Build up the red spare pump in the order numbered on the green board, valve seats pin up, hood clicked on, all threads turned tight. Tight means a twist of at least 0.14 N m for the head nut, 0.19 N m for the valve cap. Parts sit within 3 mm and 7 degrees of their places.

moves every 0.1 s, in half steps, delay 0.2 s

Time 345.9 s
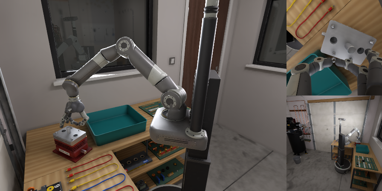C522 R392647482500600500401500517006t500483658i530601674m500512660r470600673e476525488

hold
R500516500e494510508
R503532500e490516509
R503532500e488514505
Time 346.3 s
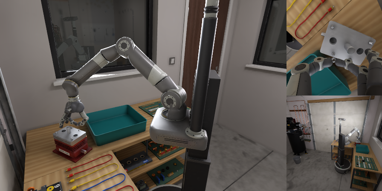C522 R392648482499600500401499517006t500483658i530601674m500512660r470600673e476526488

R500520500e491510502
R500512500e494508502
R501510501
R501506501
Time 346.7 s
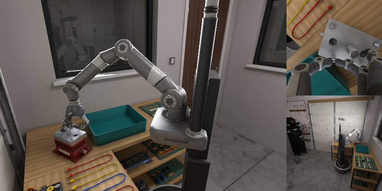C522 R392654482500600500401500517006t500483658i530601674m500512660r470600673e474529489

hold
hold
R500504500t500504498m500494497
R500508500t500506497i500498501m500491496r500499501
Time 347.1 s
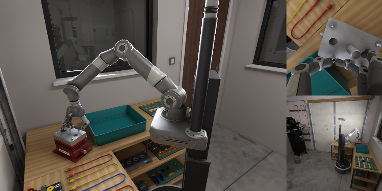C522 R393654482499600500401499517006t500483658i530601674m500512660r470600673e474529489

R500508500501500499500i500497501r500498502
R501504499501508499500i500496502m500490495r500496502
R501504499499544499500i500495502
R500504500499584499500t500507497r500495502
